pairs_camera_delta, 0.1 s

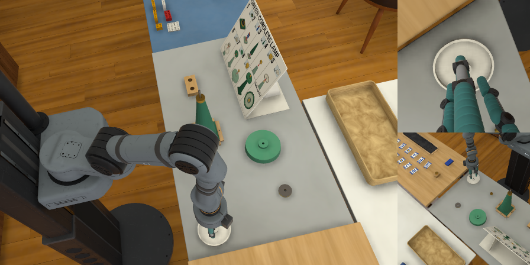R 50 317 1203, 9 53 85, -92 38 -14, 43. Camera 1244, -10 -52 -85

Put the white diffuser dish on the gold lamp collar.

position x=+0 y=+2 z=+7 rotation rx=-0.1 ry=+0.0 rz=+0.0
